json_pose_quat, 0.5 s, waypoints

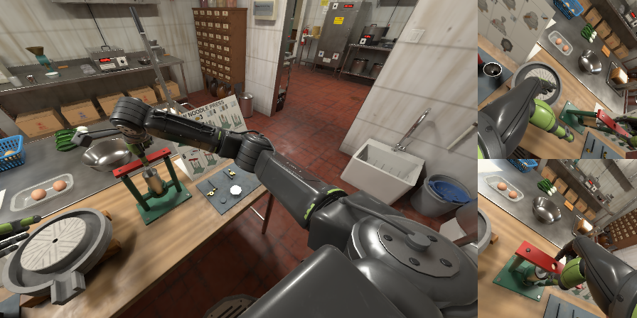R 597 18 238, 1 1 -100, 99 15 1, 15, tips 15 25 124, 16 66 126, 6 45 63, -10 43 56, -22 41 51. L 470 259 269, 44 -77 -46, -57 -64 51, 96, tips 15 12 123, 21 -106 124, 4 -106 125, -13 -107 122, -28 -104 102. Base. Camera 95 -41 606, 62 -39 -68, -53 -85 0
{"right": {"position": [0.597, 0.018, 0.238], "rotation": [0.002, 0.650, 0.760, 0.007], "gripper": 0.015, "thumb": [0.015, 0.025, 0.124], "index": [0.016, 0.066, 0.126], "middle": [0.006, 0.045, 0.063], "ring": [-0.010, 0.043, 0.056], "little": [-0.022, 0.041, 0.051]}, "left": {"position": [0.470, 0.259, 0.269], "rotation": [0.384, 0.835, -0.183, 0.348], "gripper": 0.096, "thumb": [0.015, 0.012, 0.123], "index": [0.021, -0.106, 0.124], "middle": [0.004, -0.106, 0.125], "ring": [-0.013, -0.107, 0.122], "little": [-0.028, -0.104, 0.102]}, "base": [0.000, 0.000, 0.000]}

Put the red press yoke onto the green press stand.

{"right": {"position": [0.596, 0.018, 0.226], "gripper": 0.000, "thumb": [0.018, 0.057, 0.112], "index": [0.021, 0.034, 0.111], "middle": [0.006, 0.044, 0.064], "ring": [-0.011, 0.043, 0.055], "little": [-0.021, 0.041, 0.052]}, "left": {"position": [0.470, 0.258, 0.269]}}
